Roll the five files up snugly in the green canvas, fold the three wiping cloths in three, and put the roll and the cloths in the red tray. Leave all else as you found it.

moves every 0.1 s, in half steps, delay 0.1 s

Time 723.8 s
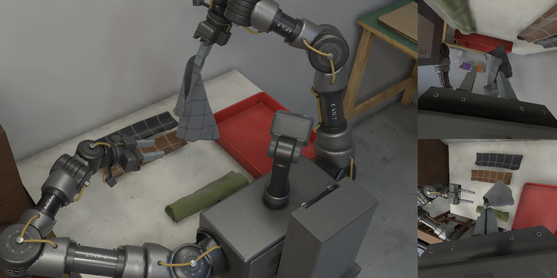C544 R500705540465593491550527582002e579676520 L473761512579533552445500584045e404742411

R498500498500474502500 L509506504501500496503
R497500497500476500500 L509506504
R497500497500476500500 L509506504502502498500
R498500498500476500500 L509506504502502498495
R498500498500474500500 L509506504
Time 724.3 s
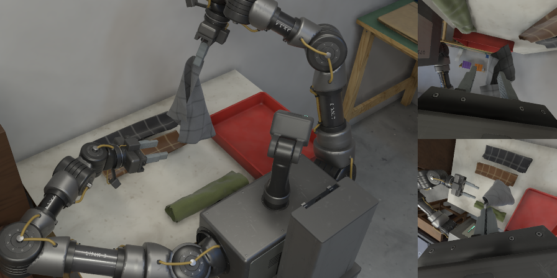C544 R499705539467593484532527591002e579677521 L475762513580530552445500584048e404744412

R498500498500476500500 L509506504500500498500
R497498495500476500500 L508504502
R497498495500476500500 L506504501500500498500
R498500498500476500500 L506502501
R498500498500476500500
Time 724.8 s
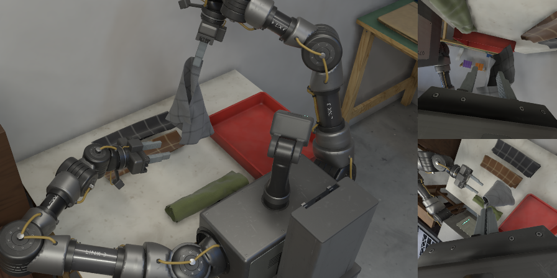C544 R498705538472593477509527596002e577678522 L477764514581528552446500584043e404745414

R498500498500476500500
R497500495500474500500 L500500500
R497500497500476500500
R497500497500476502500
R498500498498476502500
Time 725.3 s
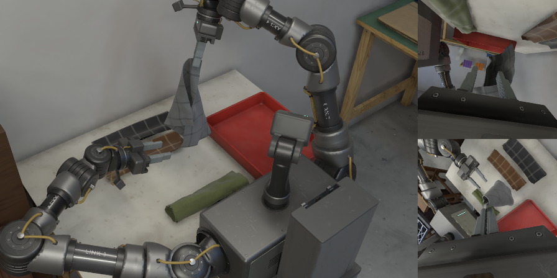C544 R498705538478593471488527596002e574679523 L478764514581528552446500584043e403745414

R499500496500476500500
R498500498500480500500
R498500498500484500500
R500500498500488500500
hold
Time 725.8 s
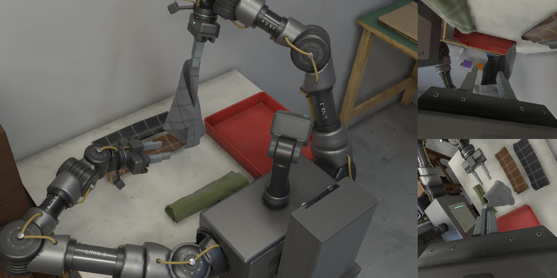C544 R497705537483593467471527592002e571680525 L478764514581528552446500584043e403745414

R500498500
hold
hold
hold
hold
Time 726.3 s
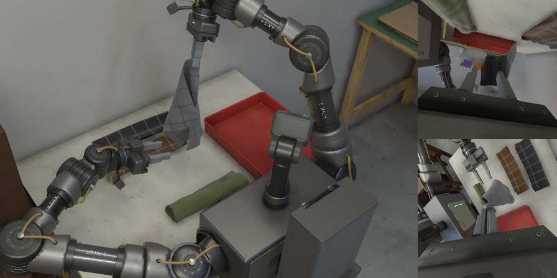C544 R497705537484593467469527591002e571680525 L478764515581528552446500584043e403745414

hold
hold
hold
hold
hold
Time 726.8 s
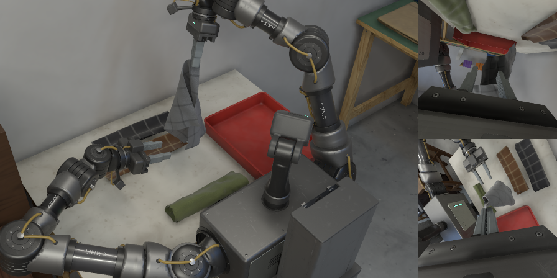C544 R497705537484593467469527591002e571680525 L478764515581528552446500584043e403745414

hold
hold
hold
hold
hold
